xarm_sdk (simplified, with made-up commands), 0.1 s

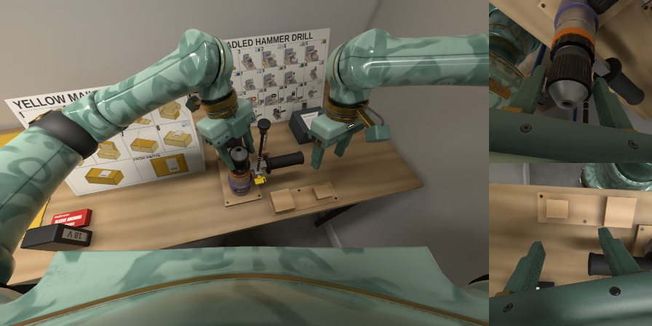R 346 -206 190, -21 -11 -97, -47 88 0, 65. L 348 6 196, -27 -26 -93, 69 -72 0, 56. Base. Camera 116 -2 553, 51 -1 -86, -1 -100 0
right.set_servo_cartesian([346.3, -206.4, 189.9, 179.9, -13.5, -151.9])
right.set_gripper_position(500)
left.set_servo_cartesian([347.8, 6.1, 195.6, -179.8, 22.1, 43.8])
left.set_gripper_position(436)
base.move(0.0, 0.0, 0.0)

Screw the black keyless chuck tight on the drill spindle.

right.set_servo_cartesian([346.1, -205.8, 190.7, 179.9, -13.4, -151.9])
left.set_servo_cartesian([348.9, 5.3, 196.0, -179.8, 22.1, 72.7])
left.set_gripper_position(482)
base.move(0.0, -0.1, 0.0)
